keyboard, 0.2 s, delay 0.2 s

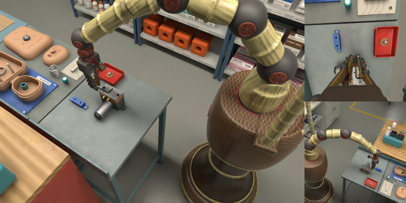R -277 903 754, 0 100 1, 55 0 84, 16. Base. Camera 1017, 0 81 58, 100 1 0

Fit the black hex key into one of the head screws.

> f2 s3 i6 l4
